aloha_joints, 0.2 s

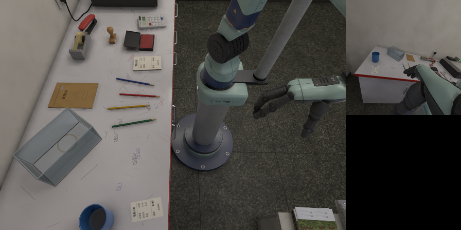R joints -127 9 -9 93 -42 102 145, -31 407 1106, 26 28 -92, 92 -35 15, 96, tips 15 -12 123, 21 106 124, 4 106 125, -13 107 122, -28 104 102. Camera 216 632 1529, 1 -49 -87, -100 -2 0
[-2.223, 0.164, -0.154, 1.623, -0.738, 1.779, 2.528, 1.00, 0.015, -0.012, 0.123, 0.021, 0.106, 0.124, 0.004, 0.106, 0.125, -0.013, 0.107, 0.122, -0.028, 0.104, 0.102]

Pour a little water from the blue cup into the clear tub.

[-2.220, 0.162, -0.157, 1.626, -0.740, 1.774, 2.525, 1.00, 0.015, -0.012, 0.123, 0.021, 0.106, 0.124, 0.004, 0.106, 0.125, -0.013, 0.107, 0.122, -0.028, 0.104, 0.102]
